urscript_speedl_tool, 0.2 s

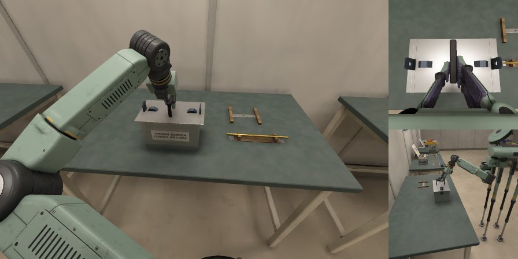R -90 314 536, 5 85 52, 100 0 -10, 13. Base. Camera 516, 0 65 76, 100 0 0

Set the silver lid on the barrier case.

speedl(in_tool([-0.006, 0.000, 0.012, 0.00, -0.04, 0.00]), a=5)
rq_move(196)
set_base([0.000, 0.000, 0.00])
